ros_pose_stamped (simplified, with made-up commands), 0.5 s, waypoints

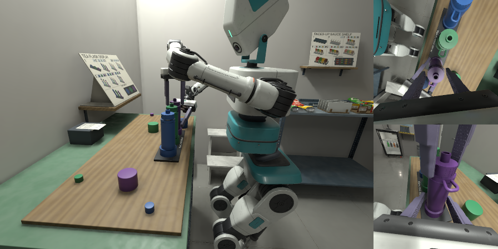R 402 -82 80, 30 81 -50, 94 -34 0, 72. L 403 -81 191, 0 0 -100, 90 44 0, 67. Base. Camera 296 815 394, 5 -94 -33, -100 -6 2
right_pose: {position: {x: 0.4017, y: -0.0816, z: 0.0802}, orientation: {x: -0.711, y: -0.496, z: -0.409, w: 0.286}}
right_gripper: {position: 0.0717}
left_pose: {position: {x: 0.4035, y: -0.0807, z: 0.1910}, orientation: {x: -0.527, y: -0.850, z: -0.001, w: 0.000}}
left_gripper: {position: 0.0666}
base: {forward: 0.0000, left: 0.0000, turn_left: 0.000}

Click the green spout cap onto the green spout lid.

right_pose: {position: {x: 0.3847, y: -0.1263, z: 0.1016}, orientation: {x: -0.722, y: -0.502, z: -0.390, w: 0.274}}
left_pose: {position: {x: 0.4282, y: -0.0411, z: 0.2622}, orientation: {x: -0.377, y: -0.926, z: -0.007, w: 0.017}}
left_gripper: {position: 0.0446}
